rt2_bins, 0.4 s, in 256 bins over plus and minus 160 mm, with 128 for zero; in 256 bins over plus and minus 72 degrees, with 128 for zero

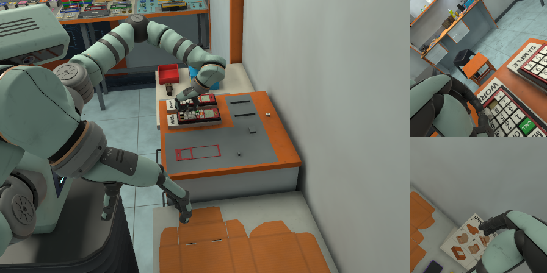R 364 -374 1307, 0 0 -100, 100 0 0, 81, tips 13 -10 103, 18 89 104, 3 90 105. L 382 375 971, 1 9 -100, 100 5 1, 2, tips 15 -27 91, 16 -47 93, 6 -37 58. Base. Camera 447 -695 1666, 0 80 -60, 100 -2 -4

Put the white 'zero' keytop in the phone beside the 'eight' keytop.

0 128 128 128 128 128 128 0 128 128 128 128 128 128 128 128 128 113 135 119 128 128 136 255 128 128 128 128 128 128 128 128 128 128 128 128
